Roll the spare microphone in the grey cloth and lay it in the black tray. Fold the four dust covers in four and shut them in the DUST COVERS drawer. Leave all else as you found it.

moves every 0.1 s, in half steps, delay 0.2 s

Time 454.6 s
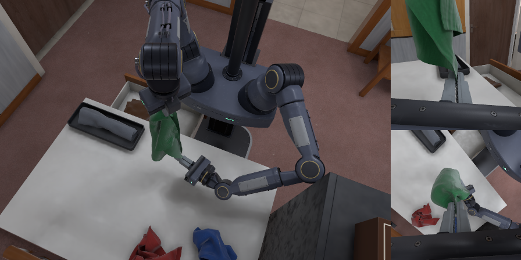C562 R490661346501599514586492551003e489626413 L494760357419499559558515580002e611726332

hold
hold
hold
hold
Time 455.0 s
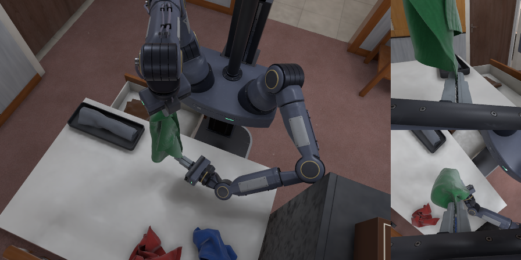C562 R490661346501599514586492551003e489626413 L494760357419499558558515580002e611726332

hold
hold
hold
hold
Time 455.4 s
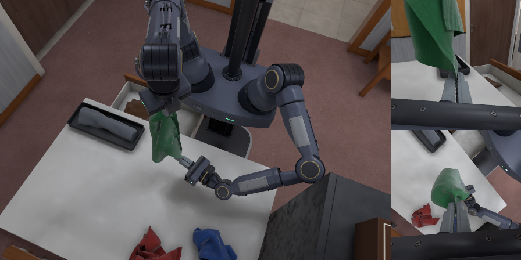C562 R490661346501599514586492551003e489626413 L494760357419499558558515580002e611726332

hold
hold
hold
hold
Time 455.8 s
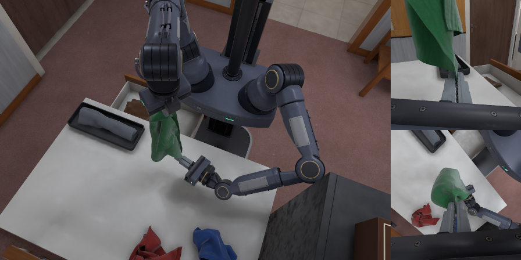C562 R490661346501599514586492551003e489626413 L494760357419499558558515580002e611726332

hold
hold
hold
hold
hold
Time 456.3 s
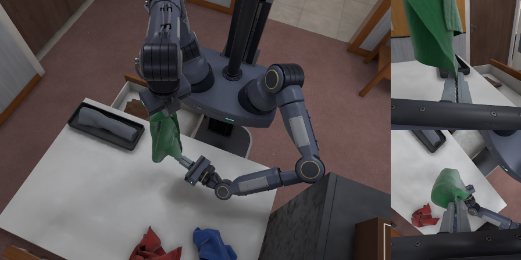C562 R490661346501599514586492551003e489626413 L494760357419499558558515580002e611726332

hold
hold
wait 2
R492504507496488500500 L509492496497494488500
R485510512491474499500 L520486490496490478500
